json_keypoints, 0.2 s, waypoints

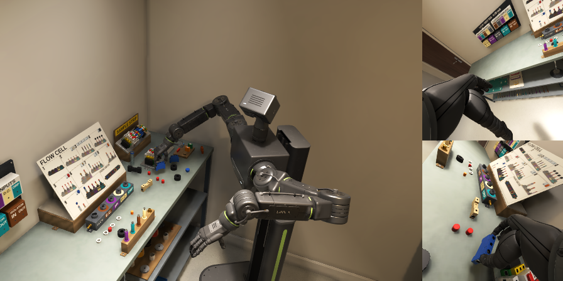R 426 -430 80, 0 0 -100, 95 32 0, 24, tips 12 14 104, 13 65 105, 6 37 56, -8 34 50, -18 33 45. L 363 465 351, 0 0 -100, -100 0 0, 81, tips 13 10 103, 18 -89 104, 3 -90 105, -11 -90 102, -24 -88 86. Base. Camera 589 1232 1193, -22 -84 -49, -97 21 8
{"right": {"points": [425.9, -430.0, 200.0, 405.1, -437.3, 80.0, 447.1, -423.0, 80.0], "thumb": [12.3, 13.6, 104.3], "index": [13.0, 64.5, 105.4], "middle": [5.7, 36.7, 55.6], "ring": [-7.9, 33.9, 50.1], "little": [-17.9, 33.4, 45.3]}, "left": {"points": [362.9, 465.2, 470.6, 312.2, 465.2, 350.8, 412.8, 465.2, 350.5], "thumb": [12.6, 10.3, 103.3], "index": [17.8, -89.0, 104.3], "middle": [3.3, -89.5, 105.3], "ring": [-10.6, -90.1, 102.1], "little": [-23.7, -87.9, 85.8]}, "base": [0.0, 0.0, 0.000]}

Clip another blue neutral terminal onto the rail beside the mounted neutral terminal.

{"right": {"points": [421.7, -450.1, 260.0, 407.6, -454.6, 139.9, 436.1, -444.9, 140.0], "thumb": [13.6, 32.5, 100.3], "index": [14.8, 45.5, 100.9], "middle": [5.7, 36.6, 54.5], "ring": [-8.0, 34.0, 49.3], "little": [-17.9, 34.4, 44.0]}, "left": {"points": [362.3, 465.1, 471.1, 311.8, 465.0, 351.2, 412.4, 465.0, 351.1]}, "base": [0.0, -0.1, 0.000]}
